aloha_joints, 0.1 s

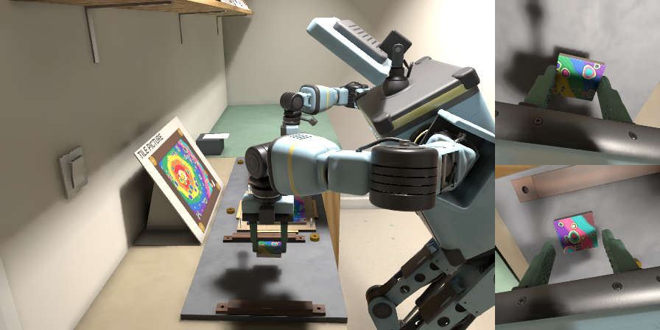R joints 113 84 -81 120 91 -92 -144, 402 -420 59, 0 1 -100, -1 100 1, 63. L joints 146 61 -117 114 -81 82 -42, 460 321 77, 0 0 -100, -100 3 0, 54. Torso joints 376. Base. Camera 409 1130 558, 11 -94 -33, -99 -9 -5
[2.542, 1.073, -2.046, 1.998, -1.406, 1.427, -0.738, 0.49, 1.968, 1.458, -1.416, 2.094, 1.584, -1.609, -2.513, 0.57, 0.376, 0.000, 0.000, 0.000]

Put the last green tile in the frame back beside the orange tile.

[2.507, 0.936, -2.013, 1.991, -1.383, 1.392, -0.390, 0.40, 1.966, 1.459, -1.416, 2.094, 1.584, -1.608, -2.514, 0.57, 0.375, 0.000, 0.000, 0.000]
